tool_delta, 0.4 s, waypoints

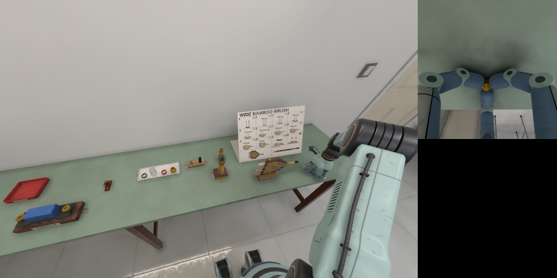R 594 699 438, 0 100 1, 95 0 -30, 9, tips 0 -14 132, 10 6 132, -11 6 132. Base. Camera 698, 0 70 72, 100 0 0

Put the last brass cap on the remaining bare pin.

R500500497500500500491t500512492i484491486m516492487 B500500500
